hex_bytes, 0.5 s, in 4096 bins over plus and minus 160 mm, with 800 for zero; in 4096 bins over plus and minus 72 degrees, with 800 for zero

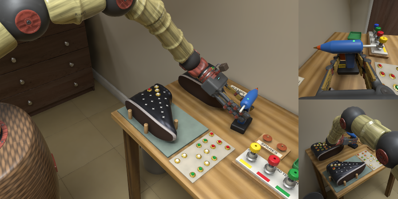R 351 614 697, 72 46 -52, -59 1 -80, 52. Camera 694, 0 63 78, 100 0 0

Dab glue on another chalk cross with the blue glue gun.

8D981C76A7E78057CDABF
